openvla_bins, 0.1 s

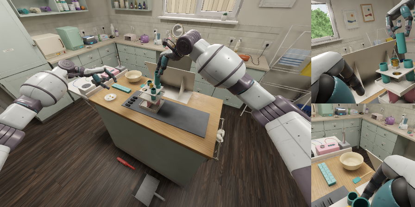R 18 -192 701, -41 71 57, -14 -67 73, 17, tips 21 32 153, 23 82 155, 9 56 79. L -308 -138 789, 56 64 53, -68 72 -15, 27, tips 21 -25 153, 23 -91 155, 8 -54 93. Base. Head 0 43. Camera 649, 0 -73 -68

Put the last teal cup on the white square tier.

111 120 125 129 122 123 3 128 128 128 128 128 128 128 128 128 128 128 128 128 128 128 58 128 128 128 128 128 128 128 128 128 128 128 128 128 128
